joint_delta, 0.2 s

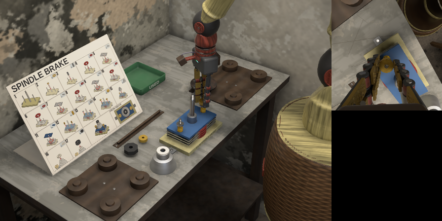R joints 24 3 40 109 0 28 121, 422 -172 107, -1 0 -100, -57 82 0, 27. Torso joints 263. Base. Camera 223 1225 1072, 19 -79 -58, -97 -22 -1

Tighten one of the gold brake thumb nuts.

R498497502500498495808516 B500500500
